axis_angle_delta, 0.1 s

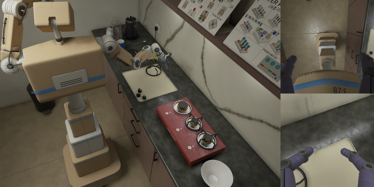R 81 -828 173, -25 -51 -82, -90 44 0, 57, tips 0 -37 146, 0 36 147. L 347 -14 598, 0 0 -100, 0 -100 0, 126, tips 0 75 146, 0 -74 147. Base. Camera -1123 27 1333, 63 -30 -72, -41 -91 3

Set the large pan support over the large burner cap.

right position: 2.1 0.8 -1.0; rotation: 0.02 0.01 1.00 4.0; thumb: 0.0 0.0 0.1; index: 0.0 0.0 0.0
left position: 0.0 0.0 0.0; rotation: -0.83 -0.56 0.00 0.1
base: 0.0 0.0 0.0
